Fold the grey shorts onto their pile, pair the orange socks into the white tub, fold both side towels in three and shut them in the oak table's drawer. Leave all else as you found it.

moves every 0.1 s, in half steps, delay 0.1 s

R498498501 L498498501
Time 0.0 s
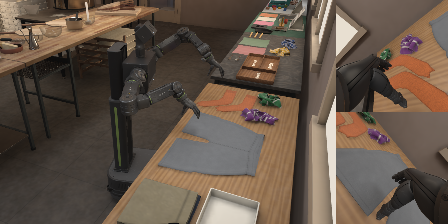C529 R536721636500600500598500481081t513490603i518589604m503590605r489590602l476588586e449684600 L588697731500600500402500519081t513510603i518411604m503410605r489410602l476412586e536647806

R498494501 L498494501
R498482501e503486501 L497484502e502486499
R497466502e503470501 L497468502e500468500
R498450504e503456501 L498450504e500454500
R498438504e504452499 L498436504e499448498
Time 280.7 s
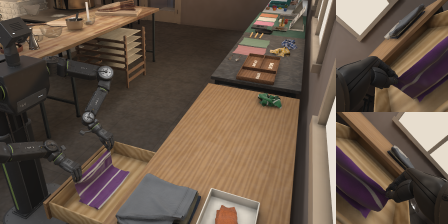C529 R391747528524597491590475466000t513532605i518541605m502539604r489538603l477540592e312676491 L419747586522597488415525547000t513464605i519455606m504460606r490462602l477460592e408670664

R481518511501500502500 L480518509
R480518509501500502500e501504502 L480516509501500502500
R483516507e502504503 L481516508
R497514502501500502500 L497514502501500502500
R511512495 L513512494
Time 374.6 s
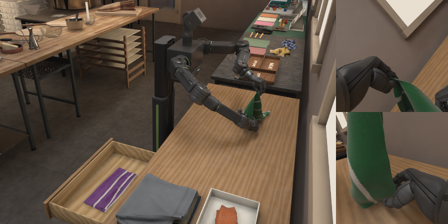C529 R629741636500571571600500500033t513517605i517562605m503562605r489562602l477561591e543671607 L638686639533588468438547563000t513469603i518461604m504465604r490461603l476460591e630650741

Rt500504500i500495500m500496500r500494500l500495500
Rt500504500i500495500m500496500r500494500l500495500
Rt500505500i500495500m500496500r500494500l500496500
Rt500505500i500495500m500496500r500494500l500496500
Rt500505500i500495500m500496500r500494500l500496500
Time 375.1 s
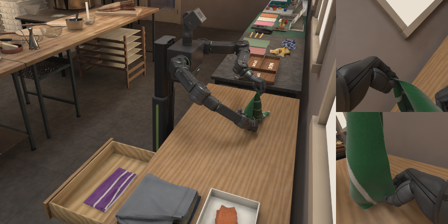C529 R629741636500571571600500500020t513523605i517554605m503556605r489552603l477554591e543671607 L638686639533588468438547563000t513469603i518461604m504465604r490461603l476460591e630650741

Rt500505500i500495500m500496500r500494500l500496500
Rt500505500i500495500m500496500r500494500l500496500
Rt500505500i500495500m500495500r500494500l500496500
Rt500505500i500495500m500495500r500494499l500496500
Rt500505500i500495500m500495500r500494499l500496500
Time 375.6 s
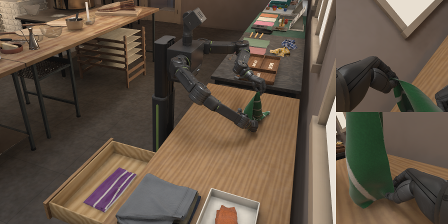C529 R629741636500571571600500500005t513531605i517547605m503549605r489543603l477548591e543671607 L638686639533588468438547563000t513469603i518461604m504465604r490461603l476460591e630650741

Rt500505500i500494500m500495500l500496500
Rt500506500i500494499m500495500l500496500
Rt500507499i500493498m500495500l500496500
Rt500506499m500494500
Rt500505498i500497499m500495499l500498500
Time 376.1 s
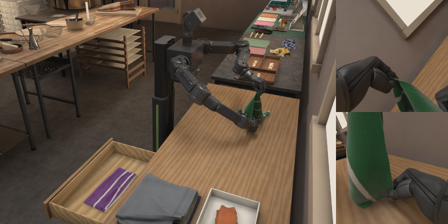C529 R629741636500571571600500500000t513532606i518543606m503544606r489538602l477541592e543671607 L638686639533588468438547563000t513469603i518461604m504465604r490461603l476460591e630650741

Rt501518494i498491496m501496497
Rt503531487i498484493m501493495
Rt505539480i497480490m501490494
hold
Rm501490494
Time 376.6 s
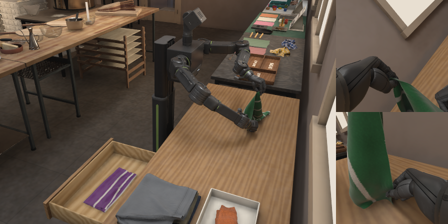C529 R629741636500571571600500500000t513534606i518542606m503542606r489538602l477540592e543671607 L638686639533588468438547563000t513469603i518461604m504465604r490461603l476460591e630650741

hold
Rt504537480
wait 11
R498488501488504496500 L504496517
R498478497475506493500 L512494528500498500500
R497470495466508489500 L516490537500496500500
R498468494465508488500 L518490541
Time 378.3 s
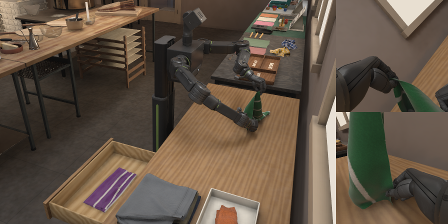C529 R629739635503575566600498498000t514534606i519543606m504542605r489538602l477540592e541669606 L639686640534588468438547563000t513469603i518461604m504465604r490461603l476460591e631650743

R497470492465508488500 L517490539501496502500
R497470492465508488500 L519492538e510490532
R498470494465508488500 L519492538499496503500
R498470494465508488500 L519490538
R498472494468508488500 L519490538500496500500
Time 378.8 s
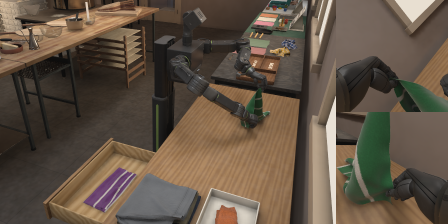C529 R629734633514589544599488494000t514534606i519543606m504541605r489538602l477540592e539656605 L643684648534589469435546561000t513469603i518461604m504465604r490461603l476460591e633649750

R498472494470508489500e510450510 L517492535500496500500
R501466497473508489500e503462508 L518492536
R505456504477510491500e500466507 L522488543501496502500
R512444511480512492500e501464509 L525486551500494500500
R516438516483512490500m500492496e505464511 L529484556500492500500
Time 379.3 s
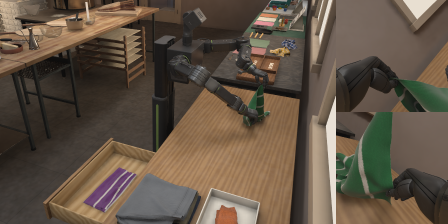C529 R629727630524594523597478491000t514534606i519543606m504541605r489538602l477540592e540645607 L648683656534589470434546559000t513469603i518461604m504465604r490461603l476460591e635648758

R517434518483512490500e505464511 L530484557500492500500
R516434516485512489500e501470509 L531484556500494500500
R517434515485512489500e500476507 L531484556500494500500
R517436515485512489500e502482506 L529484556500494500500
R517434515485512489500e505486507 L529484556500492500500
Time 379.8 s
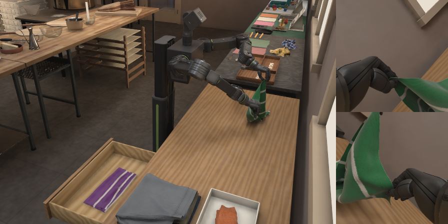C529 R633713633532594508594469485000t514535606i519543606m504540605r489538602l477540592e540637609 L655679668535589471431546556000t513469603i518461605m504465604r490461603l476460591e636646769

R516436516485512489500e503490505 L529484556500492500500
R517436515485512489500e506492505 L530484554500492500500
R519436516485512489500e508496504 L530484554500494500500
R519434516486512490500e511498505 L528484551500494500500
R519432516491510494500e509500503 L525480543500494500500
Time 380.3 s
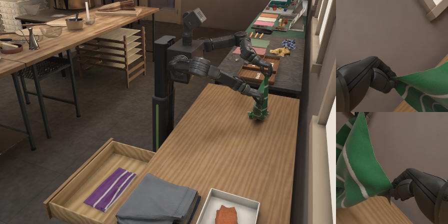C529 R638699635540591494589459481000t514535606i519543606m504540604r489538602l477540592e540634610 L662676679537589473428546552000t513469603i518461605m504465604r490461603l476460591e636645780

R520430515497508495500e509502503 L522478536500494500500
R520430515499508496500e509492506 L520476530501494497500
R520432515499508496500 L520476530501494497500
R521432517498508497500 L520476530499494498500
R521430517498508497500 L522476531500494500500
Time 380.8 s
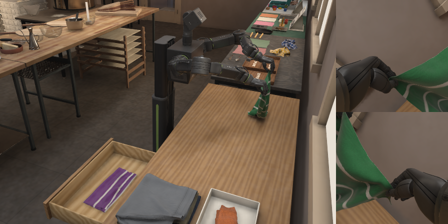C529 R643685638543589488586455476000t514535606i519543606m504540604r489538602l477540592e542633611 L667672687539589475426546549000t513469603i518461605m504465604r490461603l476460591e635644786

R520430518499508498500 L522476531499494498500
R520430518501508497500e516460527 L522476531499494498500
R520430515501508497500e518460529 L520476530499494498500
R516442513e515468526 L514480524500494500500
R508464509499504498500
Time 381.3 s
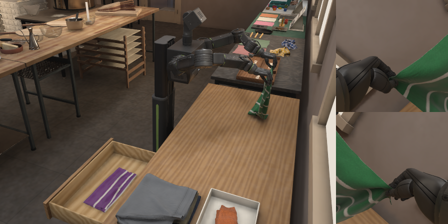C529 R647671641543589485584454472000t514535606i519543606m504540604r489538602l477540592e545625616 L672667693540588476424547546000t513469603i518461605m504465604r490461603l476460591e634643791

L502494506
hold
hold
hold
hold
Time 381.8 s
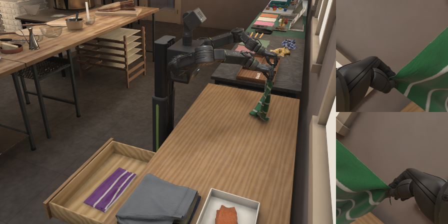C529 R649665642544588484583453470000t514535606i519543606m504540604r489538602l477540592e546622618 L674665695540588477423547544000t513469603i518461605m504465604r490461603l476460591e633642792

hold
R497500499 L494498499
hold
hold
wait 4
R497490499e503492501 L498490501e499486498
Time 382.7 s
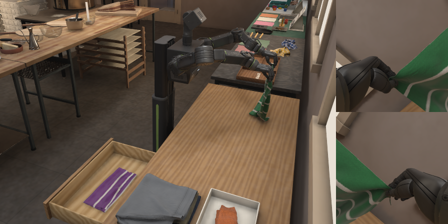C529 R649666642544588484583453470000t514535606i519543606m504540604r489538602l477540592e546622618 L673665695540588477423547544000t513469603i518461605m504465604r490461603l476460591e633642792

R497474499e503478501 L498476501e499472498
R496456501e503460501 L498458501e499456498
R497440502e501448502 L496444501e501448497
R497434502e501444502 L496434501e501444497
R498436501e501444502 L498434501e501444497
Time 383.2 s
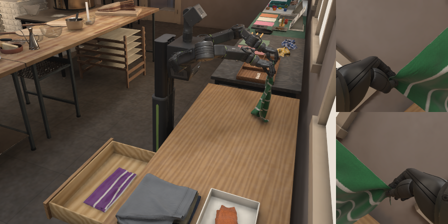C529 R649658642544588484583453470000t514535606i519543606m504540604r489538602l477540592e546616618 L673658695540588477423547544000t513469603i518461605m504465604r490461603l476460591e633636792

R498442501e503446501 L498440501e501446497
R498446501e503448501 L498446501e502448499
R498448501e503448501 L498448501e502448499
R497448502e503450501 L498448501e502450499
R497454502e504452499 L498454501e502452499
